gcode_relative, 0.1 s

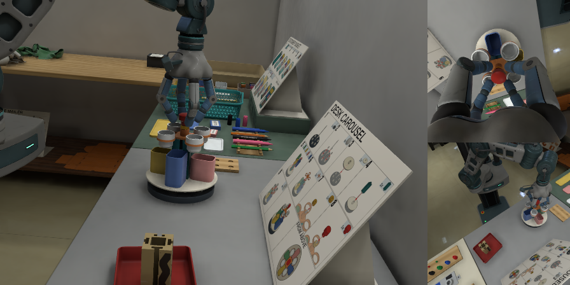R 511 231 193, -1 0 -100, -55 83 0, 40, tips 0 -30 158, 30 0 157, 0 29 157, -30 0 157. Camera 808 -699 470, -22 92 -33, 96 26 8

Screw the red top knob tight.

G91 G1 X0.4 Y-0.3 Z0.1 A0.0 B-0.2 C12.9 S40.1
